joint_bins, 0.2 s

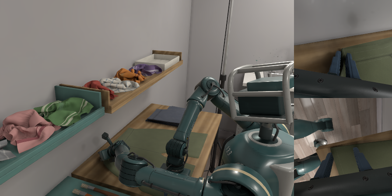R joints 128 -11 -116 103 -53 54 -9, 296 100 830, 0 1 -100, 98 19 0, 50. L joints 91 13 -112 61 -129 30 64, 732 34 818, 79 -25 -57, -30 -95 1, 13. Torso joints 248. Base. Camera -49 805 1509, 53 -78 -33, -83 -56 1

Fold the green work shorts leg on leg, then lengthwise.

128 128 128 128 128 128 128 116 128 128 129 129 125 129 131 20 128 128 128 128
